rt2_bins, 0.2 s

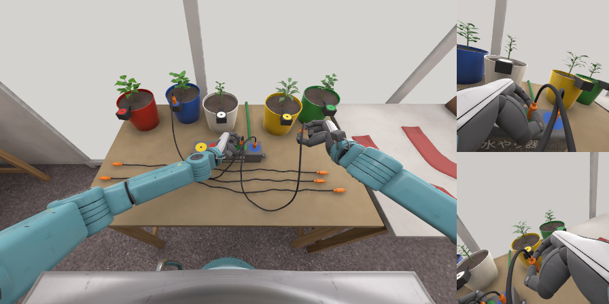R 498 -215 196, 50 68 -55, 81 -59 0, 2, tips 15 35 106, 18 59 108, 6 45 62. L 548 -59 70, 23 -82 -52, -97 -21 -9, 1, tips 20 -35 105, 19 -58 107, 6 -45 62. Base. Head 0 54. Camera 134 0 592, 59 0 -81, 0 -100 0

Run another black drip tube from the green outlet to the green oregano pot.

0 128 128 128 128 128 128 255 128 128 128 128 128 128 128 128 128 130 129 124 131 120 154 255 128 128 128 128 128 128 128 128 128 128 128 128 128 128
